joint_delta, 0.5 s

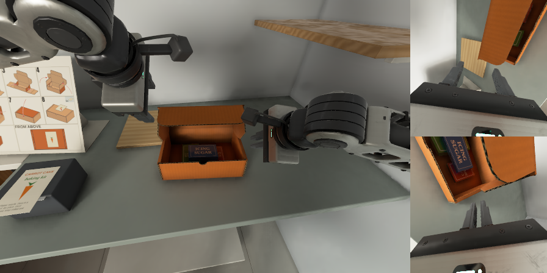R joints 74 45 -71 131 50 -82 -14, 444 -93 111, 62 24 -75, 77 1 64, 10. L joints 108 45 -78 131 75 -103 -1, 416 157 229, 64 10 -76, -76 -10 -65, 66. Torso joints 340. Base. Head 6 40. Camera 124 9 387, 76 7 -64, 10 -100 0

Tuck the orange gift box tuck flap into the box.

R479466478515453484551490 L575297415378528533608500 B500500500
